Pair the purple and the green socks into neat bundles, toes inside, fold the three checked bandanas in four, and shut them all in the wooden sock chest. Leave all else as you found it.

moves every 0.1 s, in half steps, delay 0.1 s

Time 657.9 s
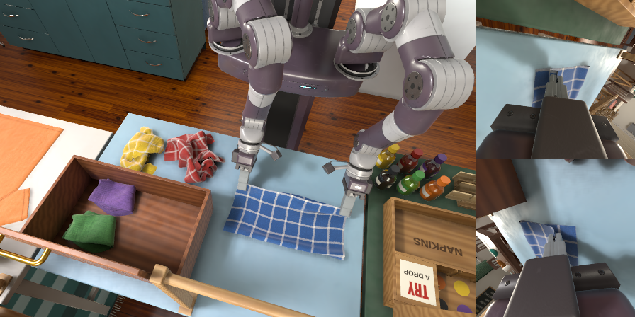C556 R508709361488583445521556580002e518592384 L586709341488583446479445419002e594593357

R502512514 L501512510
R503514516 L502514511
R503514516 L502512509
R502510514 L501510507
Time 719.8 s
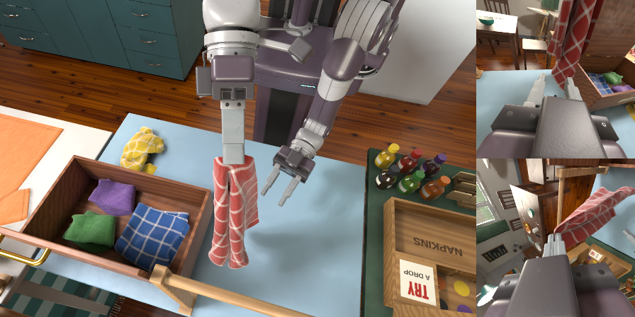C556 R504585306504570429496572570002e498538417 L525664330447524419416499554040e562581386

hold
hold
hold
hold
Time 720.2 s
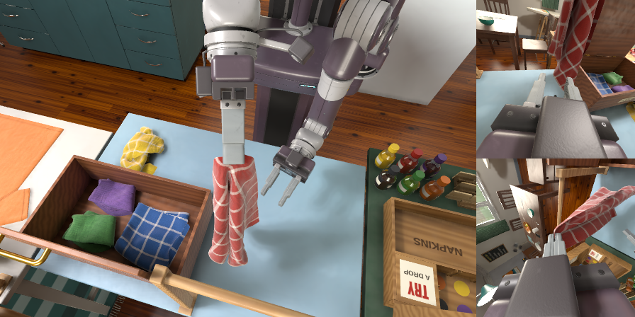C556 R504585306504570429496572570002e498538417 L525664330447524419416499554040e562581386

hold
hold
hold
hold
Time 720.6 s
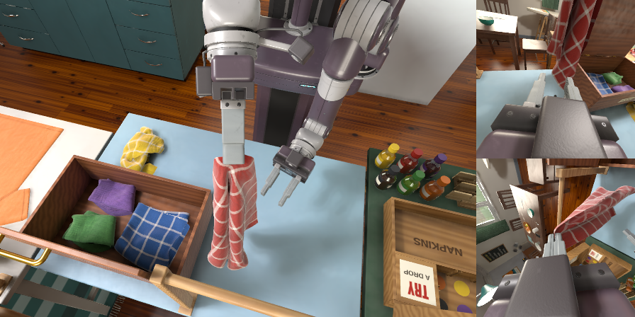C556 R504585306504570429496572570002e498538417 L525664330447524419416499554040e562581386

hold
hold
hold
hold
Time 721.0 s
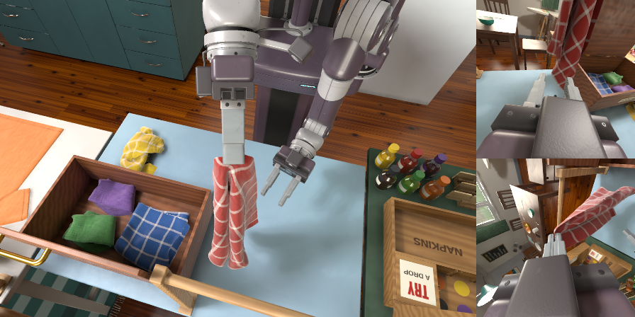C556 R504585306504570429496572570002e498538417 L525664330447524419416499554040e562581386

hold
hold
hold
L498498494500500500494
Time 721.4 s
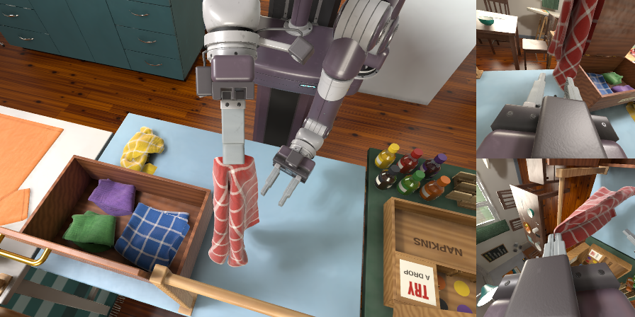C556 R504585306504570429496572570002e498538417 L525664330447524419416499554040e562581386

L493498485
L484496472497500500500
L477494462
L472494456
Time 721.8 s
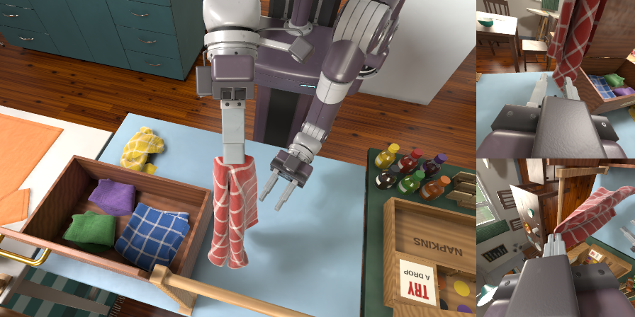C556 R504585306504570429496572570002e498538417 L522663324447523419416499555034e561583384

L471494454498498501500
L470496457
L472496461498500501500
L479496470
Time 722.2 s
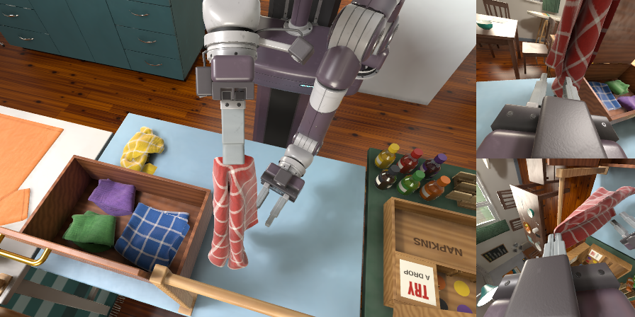C556 R504585306504570429496572570002e498538417 L516663314447522418416499554034e559585381

L487496482497500500500
L493496492
hold
hold
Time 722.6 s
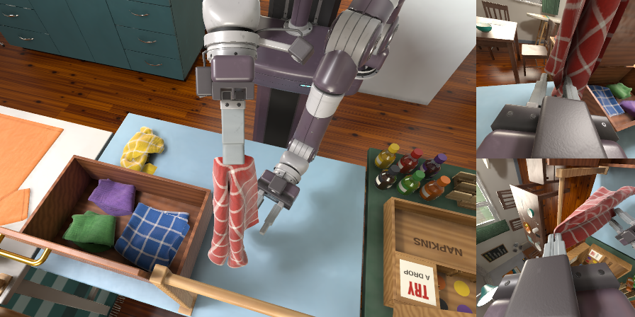C556 R504585306504570429496572570002e498538417 L514663311447521418416500554034e558586380

L503498503500500500466
hold
hold
hold
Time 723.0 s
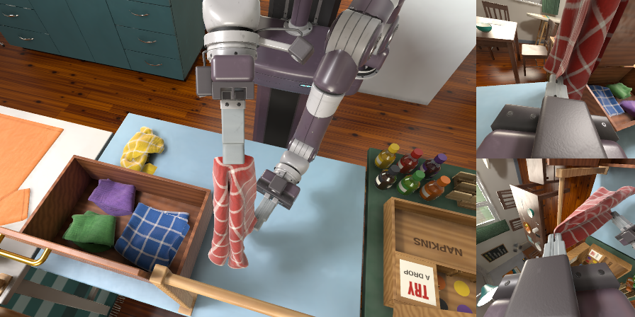C556 R504585306504570429496572570002e498538417 L514663311447521418416500554002e558586380

hold
L500498503
hold
hold
hold
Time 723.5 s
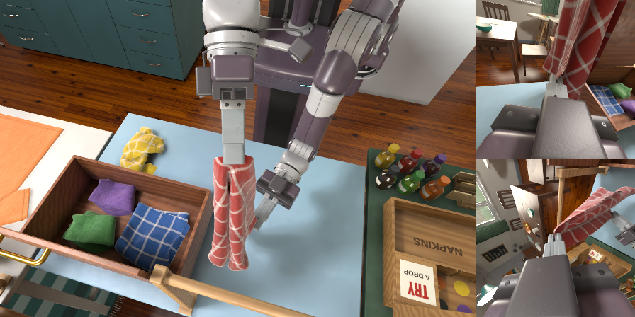C556 R504585306504570429496572570002e498538417 L514663311447521418416500554002e558586380

hold
hold
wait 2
R501498507 L506494500500500497500
R501498510 L516488500501500492500
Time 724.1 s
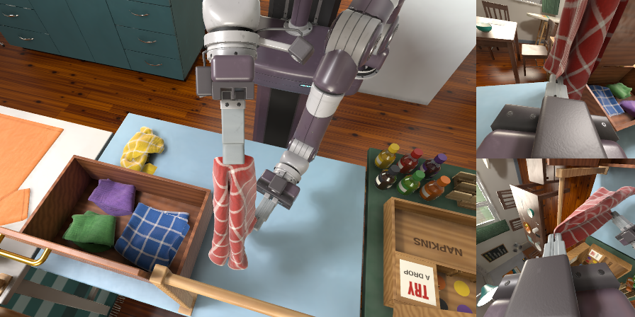C556 R504585306504570429496572570002e498538417 L514663311447521418416500554002e559585380

R502498514500500497500 L527478498500498482500
R503500519502500496500 L536468498500498473500
R503502524505500496500 L544462499502500469500
R501500526 L548462501501500467500
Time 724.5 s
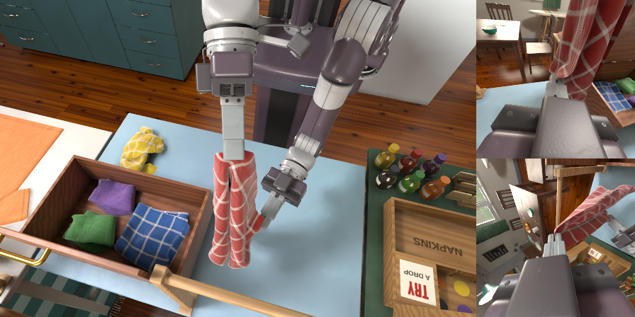C556 R504586309505570429497571570002e497537420 L520658310451529418416512554002e563575383

R503502524503500497500 L549464502502500466500
R501504523505500496500 L549464502502500466500
R501502523505500496500 L551464504504502465500
R503502524503500497500 L549464505505504466500
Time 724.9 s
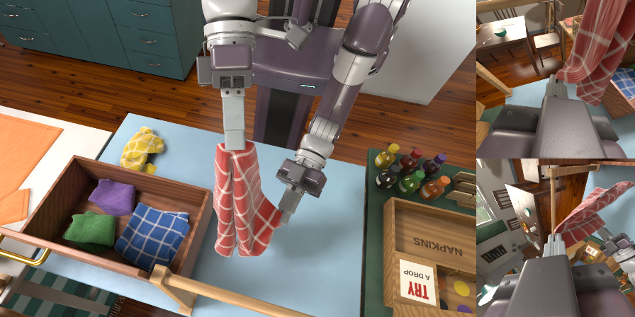C556 R504586313506572431499569572002e497536422 L529651311458540419421528555002e568566387

R503502524503498497500 L548464506505504466500
R504504526505498496500 L548464509505504466500
R503508531506500495500e498500507 L549466511508506467500e521450524
R504510539508500493500e499502511 L549466513508508467500e520448520
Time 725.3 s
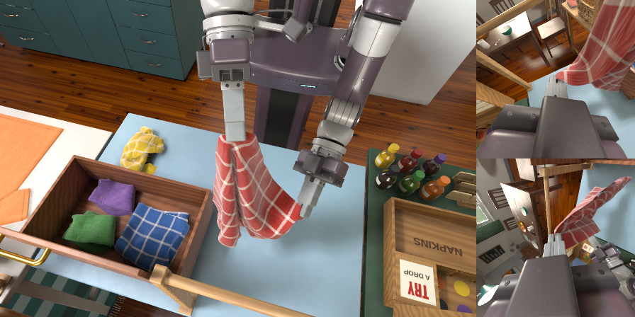C556 R504588319509574434500567575002e497535426 L541643312467554423434545560002e575553395

R507516544509500495500e499502514 L548466516508510467500e520450520
R508520546510498494500e501502513 L547464517508510469500e520452523
R507522547509498492500e499502511 L550464520511510470500e518454524
R507524547509500492500e499502514 L549466523511512470500e518456527
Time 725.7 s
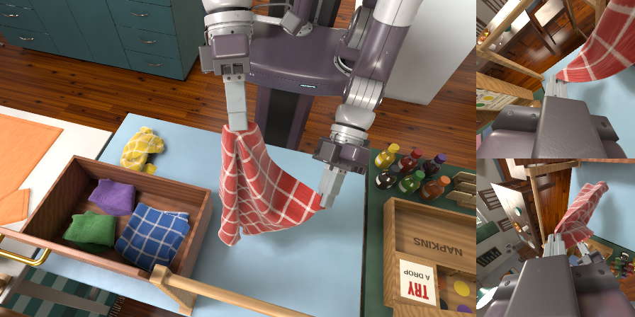C556 R505591327513578439503561579002e496535432 L551636316475566429450554567002e579543400

R508528546510500494500 L549466526511514470500
R508530546512500492500 L549468529512514471500
R508530546512498492500 L550470530512514471500
R508530546512498492500 L552474532513516473500
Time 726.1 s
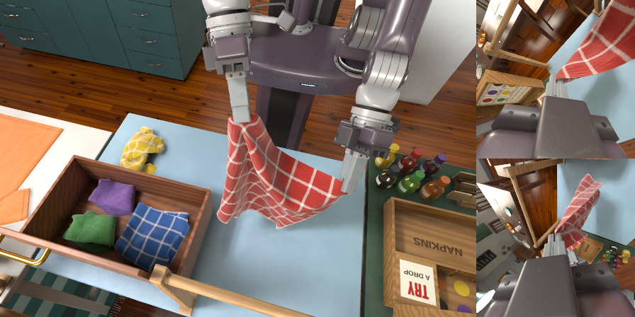C556 R507598337517582445506555583002e496535437 L560629322483576437469557576002e583536408

R510530545512500492500 L551478535515518474500
R511532543512500492500 L551482535516518476500
R512534548513498494500 L548488537514518477500
R512538553515498493500 L547492539513518478500
